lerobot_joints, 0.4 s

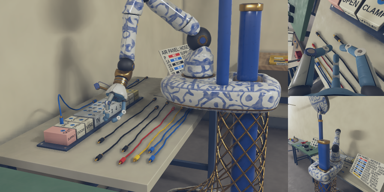R joints -26 44 8 127 122 34 6, 372 366 80, 8 69 -72, -6 -72 -70, 23, tips 0 -19 147, 17 10 147, -17 10 146. Torso joints 596. Base. Camera -128 1542 530, 27 -92 -27, -96 -28 -3
{"j1.pos": -26.0, "j2.pos": 44.1, "j3.pos": 8.1, "j4.pos": 126.5, "j5.pos": 122.5, "j6.pos": 33.8, "j7.pos": 6.1, "grip.pos": 16, "thumb_x.pos": 0.0, "thumb_y.pos": -19.3, "thumb_z.pos": 146.6, "index_x.pos": 17.1, "index_y.pos": 9.6, "index_z.pos": 146.6, "middle_x.pos": -16.6, "middle_y.pos": 10.1, "middle_z.pos": 146.5, "t1.pos": 595.6, "forward.pos": 0.0, "left.pos": 0.0, "turn_left.pos": 0.0}

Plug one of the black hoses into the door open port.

{"j1.pos": -27.6, "j2.pos": 48.5, "j3.pos": 7.4, "j4.pos": 124.7, "j5.pos": 126.8, "j6.pos": 35.6, "j7.pos": 3.5, "grip.pos": 16, "thumb_x.pos": 0.0, "thumb_y.pos": -18.8, "thumb_z.pos": 146.3, "index_x.pos": 16.4, "index_y.pos": 9.6, "index_z.pos": 146.7, "middle_x.pos": -16.6, "middle_y.pos": 10.5, "middle_z.pos": 146.6, "t1.pos": 595.6, "forward.pos": 0.0, "left.pos": -0.1, "turn_left.pos": 0.0}
